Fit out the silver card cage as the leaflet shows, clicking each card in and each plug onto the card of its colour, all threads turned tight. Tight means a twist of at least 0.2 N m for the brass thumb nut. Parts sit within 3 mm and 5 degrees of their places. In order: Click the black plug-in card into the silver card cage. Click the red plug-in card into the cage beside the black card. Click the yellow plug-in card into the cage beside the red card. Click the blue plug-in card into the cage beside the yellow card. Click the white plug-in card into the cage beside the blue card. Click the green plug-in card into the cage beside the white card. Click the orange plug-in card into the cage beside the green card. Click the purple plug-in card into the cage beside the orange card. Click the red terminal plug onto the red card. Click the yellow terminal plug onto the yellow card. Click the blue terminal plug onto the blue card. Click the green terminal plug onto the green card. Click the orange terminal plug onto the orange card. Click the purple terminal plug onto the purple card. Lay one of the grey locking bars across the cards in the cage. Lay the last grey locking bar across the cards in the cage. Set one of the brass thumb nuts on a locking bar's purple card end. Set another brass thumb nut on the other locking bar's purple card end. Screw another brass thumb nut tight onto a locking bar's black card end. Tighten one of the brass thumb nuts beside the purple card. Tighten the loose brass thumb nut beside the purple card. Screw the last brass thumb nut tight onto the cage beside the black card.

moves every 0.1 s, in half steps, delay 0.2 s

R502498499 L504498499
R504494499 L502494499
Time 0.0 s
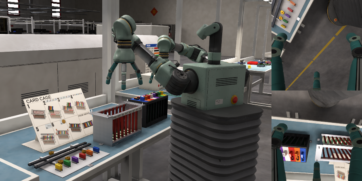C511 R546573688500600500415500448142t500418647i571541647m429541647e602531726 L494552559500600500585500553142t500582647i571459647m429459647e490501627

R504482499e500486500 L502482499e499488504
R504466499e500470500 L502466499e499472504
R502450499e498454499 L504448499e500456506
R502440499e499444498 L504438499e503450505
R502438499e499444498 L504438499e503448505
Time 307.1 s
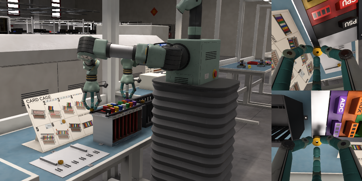C511 R492602717501600500424500436025t500480646i518509646m481511647e558546741 L446602648500600500598500478026t500521647i518490646m482490647e453517583

R502498499500364500500t500498500 L502498499502364501500
R502498499500364500500 L502498499500364500500
R502496499500364500500i500501501 L502498499500366500500
R502496499499364502500 L502498499500366500500
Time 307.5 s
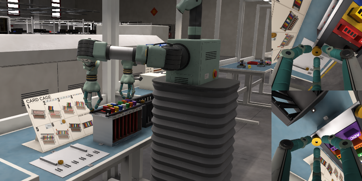C511 R492602717501600500511500401029t500478646i520510646m481512647e558540743 L446602648500600500573500569029t500523647i519489646m480489647e453520581

R502496501499364502500i500501500 L502498499500366500500
R502498499500364500500 L502496499502366501500
R502498499500364500500 L502498499500366500500
R502498499500364500500 L502498499500366500500
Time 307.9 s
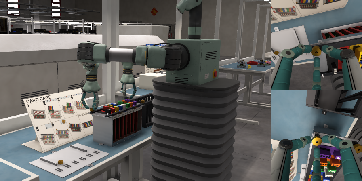C511 R492602717501600500583499445029t500478646i520511646m481512647e557533743 L446603648500600500496500600030t500523647i519489646m480489647e453524580

R502496499500364500500e491484495 L502498499500364500500
R502496499500364500500 L502496499500364500500
R502496499498362501500 L502496499502366501500
R502498499498362501500 L502498499500366500500
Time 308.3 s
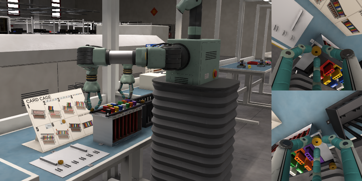C511 R492602717501600500598499517029t500478646i520511646m481512647e557529743 L446602648500600500428500570030t500523647i519489646m480489647e453527579

R502498499500364500500 L504500499500366500500
R502496499499364502500 L502498499500366500500
R502498499500364500500 L502498499500366500500
R502498501500364500500 L502496499500366500500
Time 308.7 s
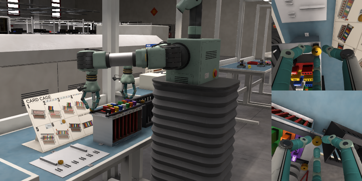C511 R492602717500600500550500587029t500478646i520511646m481512647e556525742 L446603648500600500400500492030t500523647i519489646m480489647e453532578

R502498501500364500500 L502496499500366500500
R502496501499364502500 L502498499500366500500
R504500499498364501500 L502502499502364501500
R502504499500362500500 L502506499500364500500
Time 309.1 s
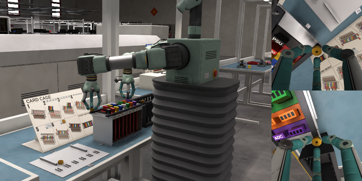C511 R492602717500600500466500594029t500478646i520511646m481512647e555520742 L446602648500600500441500419030t500523647i519489646m480489647e453537578

R502508499500362500500 L502508499500366500500
R502508499500372500500 L502508501500374500500
R502504499500412500500 L502504501500414500500
L504500501500458500500
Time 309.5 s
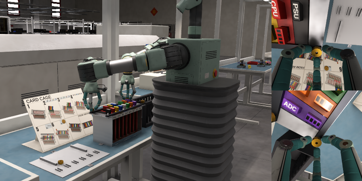C511 R492604717501600500404501527029t500478646i520511646m481512647e554518741 L445604648500600500530500405030t500523647i519489646m480489647e455544577

hold
hold
L502496499
hold
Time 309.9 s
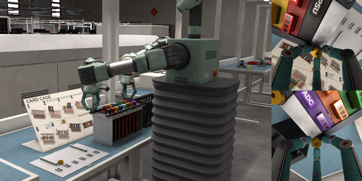C511 R492604717501600500402501518029t500478646i520511646m481512647e553518740 L446605648500600500539500408030t500523647i519489646m480489647e455546578

hold
R504498499500502500500t500504500i496498500m505497499 L502496499500504500500t500494499i496502500m504502500
R504498499498506501500 L502496499500508500500
R504498499498512501500t500504500i496498500m504497500 L502496499500512500500t500494500m504502500
R502498499500524500500t500504500i496498500m499500500 L502496499502524501500t500501500i496502500m505503500
R503498497501560498500t500499500i496497500 L502498499502560501500t500497498i496502498m505503497
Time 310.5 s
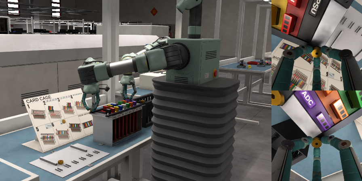C511 R492604717500600499403500523023t500481646i516510647m483511647e554518741 L446604648500600500534500406023t500519647i517490647m483490647e455545578

R502498499501600498500t500503499i496497498m505496497 L502498499500598500500t500490495i489507494m512506493
R502498499500626500500t500508496i490494494m514492493 L504498499499624502500t500485493i484511490m518509489
R502498501500634500500t500513494i484492490m519489490 L502496499499632502500t500487494i487511491m516508491
R504498499500634500500t500514493i481492489m519488489 L502496499499634502500t500490495i489510493m513507493
